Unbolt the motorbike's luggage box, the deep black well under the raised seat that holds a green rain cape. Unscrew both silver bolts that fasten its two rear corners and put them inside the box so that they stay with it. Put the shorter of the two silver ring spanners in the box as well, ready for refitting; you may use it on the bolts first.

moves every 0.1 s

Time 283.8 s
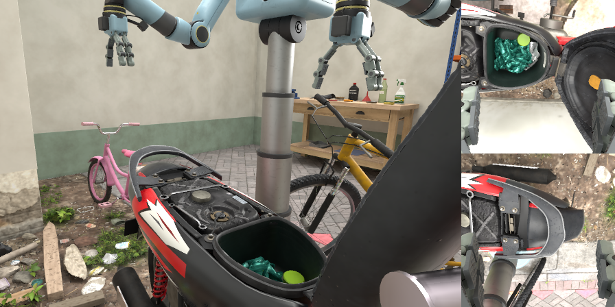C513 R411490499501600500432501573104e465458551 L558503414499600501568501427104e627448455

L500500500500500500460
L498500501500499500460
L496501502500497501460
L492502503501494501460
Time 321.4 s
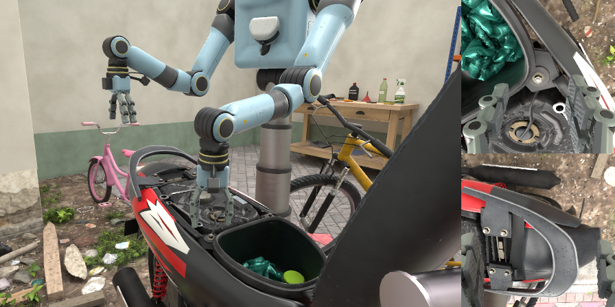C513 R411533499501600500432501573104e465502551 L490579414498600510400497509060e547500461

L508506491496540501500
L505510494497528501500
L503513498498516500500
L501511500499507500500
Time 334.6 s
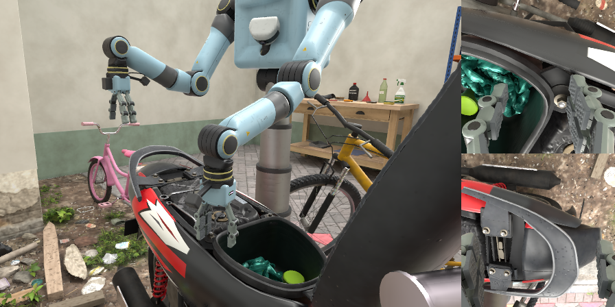C513 R411534499501600500432501573104e465502551 L493588410500600507415497552061e545497457

L499494511
R501499501 L514494528
L523497532
L516503519
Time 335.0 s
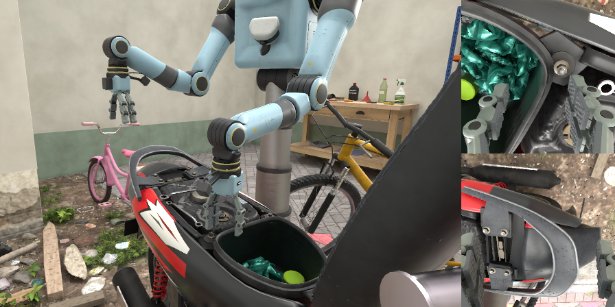C513 R411533500501600500432501573104e465502551 L498586420500600505415497552060e553506468

L505507502
L498505487
L493502478
L489501471
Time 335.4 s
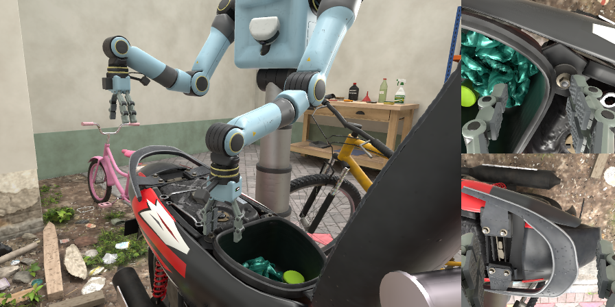C513 R411533500500600500432501573104e465502551 L496588415500600506415497553062e551504464

L487500473
R500500499 L488496488
L495493504
L509494523
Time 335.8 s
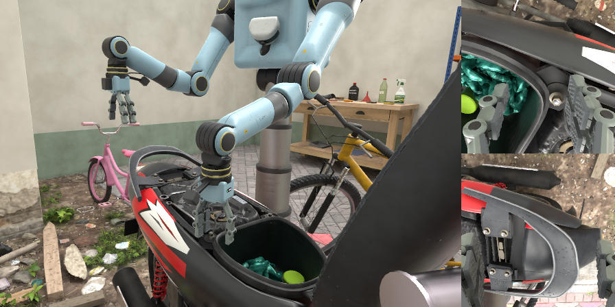C513 R411534499501600500432500573104e465502551 L492586412500600506415497552060e545498459

L522496533
R501499501 L519501524
L508506507
L499506490
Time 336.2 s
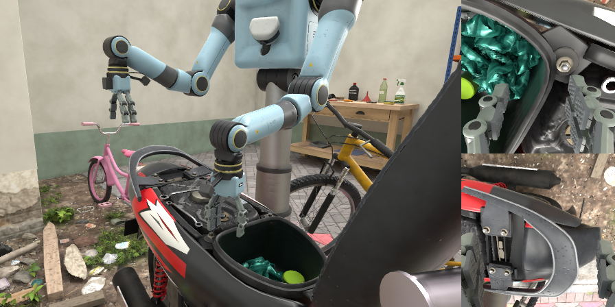C513 R411533499501600500432501573104e465502551 L498587419500600505415497552060e554507469

L495503480
L491501474
L488500472
L489497484
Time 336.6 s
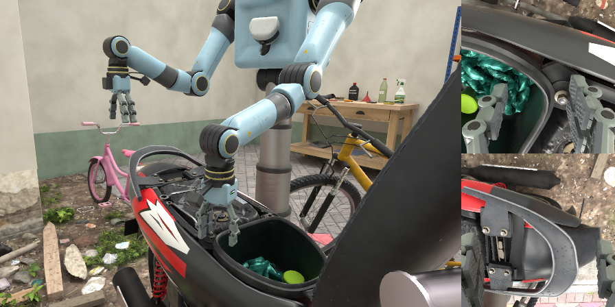C513 R411533500500600500432501573104e465502551 L493587410500600506415497552061e546499459

R500500500 L492494498
L505494520
L520494534
R501499501 L521500528
